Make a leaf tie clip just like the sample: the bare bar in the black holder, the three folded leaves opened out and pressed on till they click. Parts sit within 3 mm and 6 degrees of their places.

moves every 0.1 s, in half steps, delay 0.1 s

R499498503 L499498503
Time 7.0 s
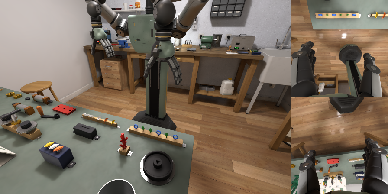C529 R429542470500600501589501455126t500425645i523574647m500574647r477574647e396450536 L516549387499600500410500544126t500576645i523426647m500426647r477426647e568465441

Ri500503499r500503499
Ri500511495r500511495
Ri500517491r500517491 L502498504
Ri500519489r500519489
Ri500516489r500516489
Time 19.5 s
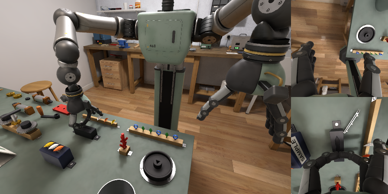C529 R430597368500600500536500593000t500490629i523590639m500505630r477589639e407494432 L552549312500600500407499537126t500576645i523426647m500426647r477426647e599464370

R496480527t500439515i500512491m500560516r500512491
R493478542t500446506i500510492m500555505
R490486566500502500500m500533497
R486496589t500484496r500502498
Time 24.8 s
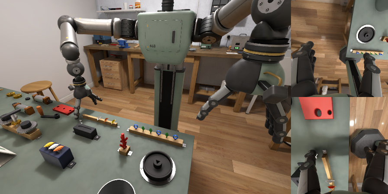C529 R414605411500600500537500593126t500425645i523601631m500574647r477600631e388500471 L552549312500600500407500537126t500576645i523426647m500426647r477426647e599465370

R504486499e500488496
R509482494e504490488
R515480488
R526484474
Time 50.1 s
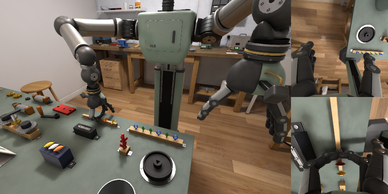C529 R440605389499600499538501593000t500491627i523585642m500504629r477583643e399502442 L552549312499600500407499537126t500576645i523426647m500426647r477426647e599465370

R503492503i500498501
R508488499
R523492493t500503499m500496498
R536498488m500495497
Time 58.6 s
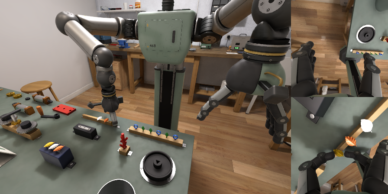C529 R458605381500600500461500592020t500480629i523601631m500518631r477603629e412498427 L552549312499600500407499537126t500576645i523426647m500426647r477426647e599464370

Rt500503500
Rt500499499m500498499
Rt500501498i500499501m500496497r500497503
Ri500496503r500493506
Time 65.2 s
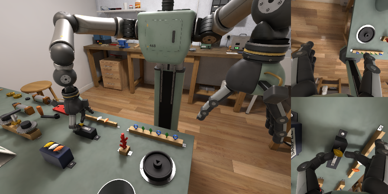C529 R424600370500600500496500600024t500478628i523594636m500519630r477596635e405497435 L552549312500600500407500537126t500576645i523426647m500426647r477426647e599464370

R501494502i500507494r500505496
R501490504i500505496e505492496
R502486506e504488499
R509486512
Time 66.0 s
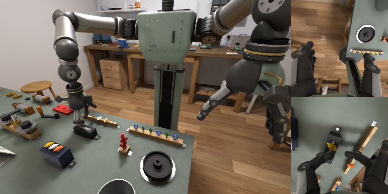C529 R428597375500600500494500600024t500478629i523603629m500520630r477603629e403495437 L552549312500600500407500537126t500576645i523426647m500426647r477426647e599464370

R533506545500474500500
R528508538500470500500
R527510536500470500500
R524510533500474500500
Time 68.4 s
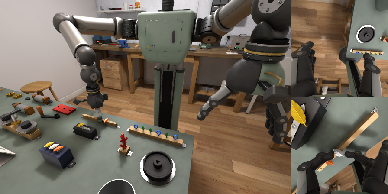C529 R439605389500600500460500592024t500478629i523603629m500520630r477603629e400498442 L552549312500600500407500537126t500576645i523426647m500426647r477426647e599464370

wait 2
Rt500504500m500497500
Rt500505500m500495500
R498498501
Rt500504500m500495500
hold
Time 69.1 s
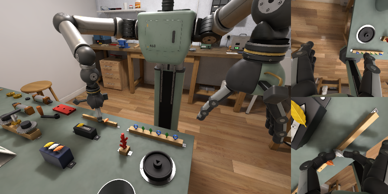C529 R439605389500600500460500592016t500482629i523603629m500516630r477603629e400498442 L552549312500600500407500537126t500576645i523426647m500426647r477426647e599464370

Rt500499500m500499500
Rt500500499i500496503m500496498r500498502
Rt500501498i500494505m500496497r500494505
Rt500503498i500494505m500495497r500493505
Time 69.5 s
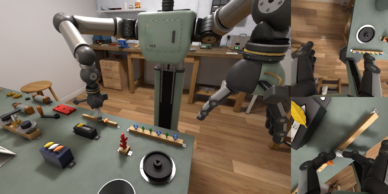C529 R439605389500600500460500592014t500482629i523600631m500514630r477602630e400498442 L552549312500600500407500537126t500576645i523426647m500426647r477426647e599464370

Ri500494505m500496499r500494505
Ri500494505r500494505
Ri500493505r500493505
Rr500496503
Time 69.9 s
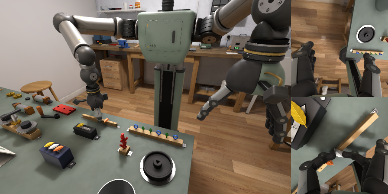C529 R439605389500600500460500592014t500482628i523594637m500513630r477594636e400498442 L552549312500600500407500537126t500576645i523426647m500426647r477426647e599464370

hold
Ri500497502r500498501
Ri500497502r500499500
hold
Rm500495498r500497502
Rr500495503
R501498502
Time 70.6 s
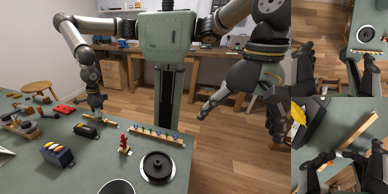C529 R439605389500600500460500592014t500482628i523587641m500513630r477589639e400498442 L552549312500600500407500537126t500576645i523426647m500426647r477426647e599464370

R501494502e503492497
R500490500
R499486498m500496498r500498501
R498480494
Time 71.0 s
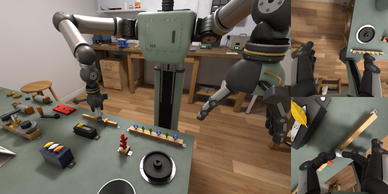C529 R439604389500600500460500592013t500482628i523586641m500513630r477585642e400497442 L552549312500600500407500537126t500576645i523426647m500426647r477426647e599464370

R495474487
R489470472500506500500
R482468455500514500500
R477474447500520500500
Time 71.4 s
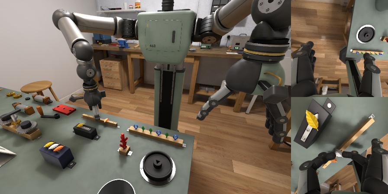C529 R437599386500600500462500592013t500482628i523586641m500513630r477583643e401494441 L552549312500600500407500537126t500576645i523426647m500426647r477426647e599464370

R476486445500528500500
R480496450500530500500
R483498457500526500500
R487498467498520501500
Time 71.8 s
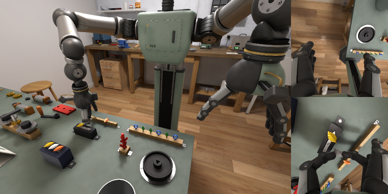C529 R432596374500600500480500598013t500482628i523586641m500513630r477583643e405494436 L552549312500600500407500537126t500576645i523426647m500426647r477426647e599464370

R489500478498514501500
R493502488498508501500
R498504494
R500504500500502500500
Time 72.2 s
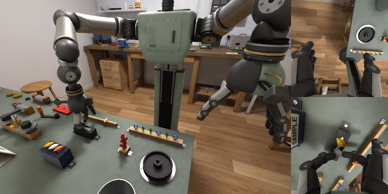C529 R430597368500600500491500600013t500482628i523586641m500513630r477583643e407495433 L552549312500600500407500537126t500576645i523426647m500426647r477426647e599464370

R501502502
R501500502
hold
hold
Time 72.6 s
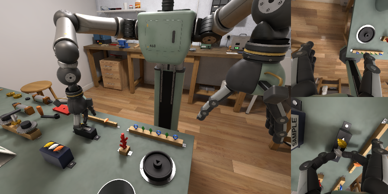C529 R430598367500600500492500600013t500482628i523586641m500513630r477583643e407496432 L552549312500600500407500537126t500576645i523426647m500426647r477426647e599464370

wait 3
R499502503500496500500
R500504504500492500500
R500504504
hold
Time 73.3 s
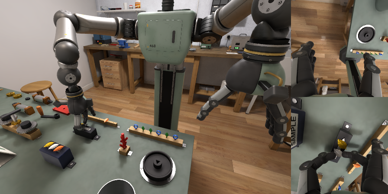C529 R430598368500600500488500599013t500482628i523586641m500513630r477583643e407496432 L552549312500600500407500537126t500576645i523426647m500426647r477426647e599464370

R501502502
R501502502
R501502502
R501502502
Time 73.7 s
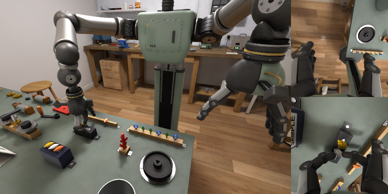C529 R430599368500600500488500599013t500482628i523586641m500513630r477583643e407496432 L552549312500600500407500537126t500576645i523426647m500426647r477426647e599464370

R501504502
R501506502
R499508503
R500510504
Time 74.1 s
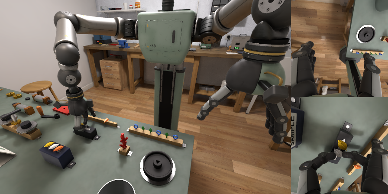C529 R430600368500600500488500599013t500482628i523586641m500513630r477583643e407497432 L552549312499600500407500537126t500576645i523426647m500426647r477426647e599464370

hold
R501510504
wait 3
R500504504t500502500m500498501
R500500504t500500501m500499500
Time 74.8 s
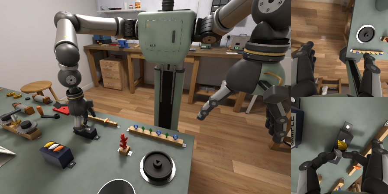C529 R430600368500600500489500599014t500482628i523586641m500513629r477583643e407497432 L552549312499600500407499537126t500576645i523426647m500426647r477426647e599464370

R501500504t500499500m500501500
hold
Rt500498500m500502500
Rt500498500m500502500
R499498503t500496500m500503500
Rt500496500
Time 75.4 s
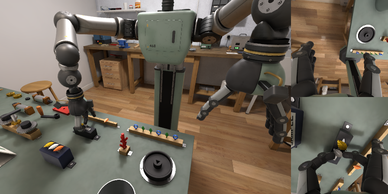C529 R430600368500600500488500599016t500481628i523586641m500515629r477583643e407497432 L552549312500600500407500537126t500576645i523426647m500426647r477426647e599464370

Rt500498500i500505497m500503500r500505497
R501498502i500510493m500503501r500512492
Rt500500501r500513491
R501494502i500507495m500502501r500512491
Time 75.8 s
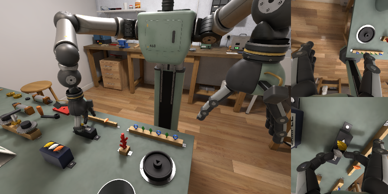C529 R430600368500600500488500599022t500478628i523591639m500518629r477588640e407497432 L552549312500600500407500537126t500576645i523426647m500426647r477426647e599464370

R501492502i500508494r500508494
R504488505m500501501r500506496e504488499
R508486510i500504496r500504497
R517486517i500503497
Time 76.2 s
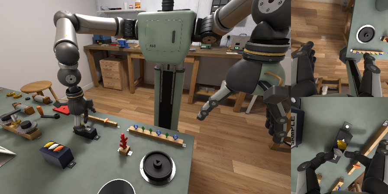C529 R430599368500600500489500599024t500478629i523600632m500519630r477600631e407496432 L552549312500600500407500537126t500576645i523426647m500426647r477426647e599464370

R526492526500498500500i500504497
R540498540500490500500i500503498
R553504552500482500500i500503497
R556508553500474500500i500501499
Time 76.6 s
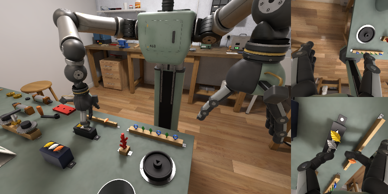C529 R435597373500600500485500599025t500478629i523602630m500520630r477602629e406494434 L552549312500600500407499537126t500576645i523426647m500426647r477426647e599465370

R550512549500468500500
R539512538500472500500i500502498
R529510529502480499500
R517510517502488499500
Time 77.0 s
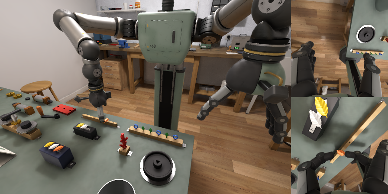C529 R446599383499600500465500594025t500478629i523601631m500520630r477602629e405495436 L552549312499600500407499537126t500576645i523426647m500426647r477426647e599465370

R510512509
R504510505
R499506503i500503497
hold
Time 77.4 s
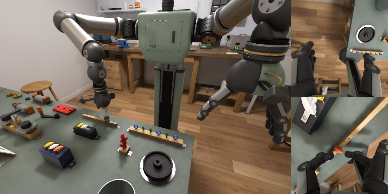C529 R449602385500600500460499592025t500478629i523601631m500520630r477602629e405496435 L552549312500600500407500537126t500576645i523426647m500426647r477426647e599465370

R499500503
hold
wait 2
R503506501498498501500
R503514501
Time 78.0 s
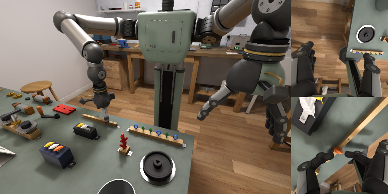C529 R448602386500600500461500592025t500478629i523601631m500520630r477602629e405496435 L552549312500600500407500537126t500576645i523426647m500426647r477426647e599465370

R501514502500498500500
R501508502
hold
R501500502
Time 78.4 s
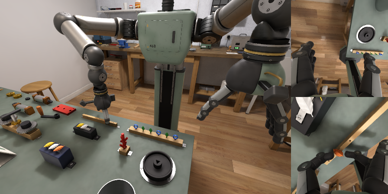C529 R449605385500600500459500591025t500478629i523601631m500520630r477602629e405498434 L552549312500600500407500537126t500576645i523426647m500426647r477426647e599465370

hold
R501500502
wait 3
Rt500504500i500502498m500497500
Rt500505500m500495500
Rt500505500m500495500
